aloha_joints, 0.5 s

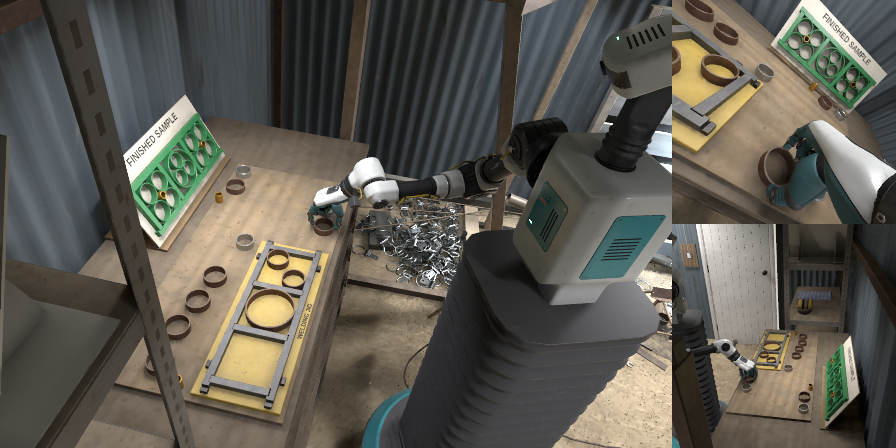R joints -11 41 110 18 -63 37, 407 -429 39, 1 0 -100, 94 -34 1, 35, tips 15 12 124, 15 82 125, 6 43 71, -10 40 63, -21 40 57. Torso joints 442. Base. Camera 602 598 959, -16 -73 -66, -99 14 9
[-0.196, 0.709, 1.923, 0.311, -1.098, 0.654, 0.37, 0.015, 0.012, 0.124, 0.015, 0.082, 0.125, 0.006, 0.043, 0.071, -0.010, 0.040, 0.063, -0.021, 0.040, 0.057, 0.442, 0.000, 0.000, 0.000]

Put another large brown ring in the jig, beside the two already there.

[-0.147, 0.754, 2.013, 0.460, -1.151, 0.485, 0.21, 0.016, 0.031, 0.122, 0.017, 0.063, 0.123, 0.006, 0.043, 0.065, -0.009, 0.041, 0.058, -0.021, 0.041, 0.053, 0.442, 0.000, 0.000, 0.000]
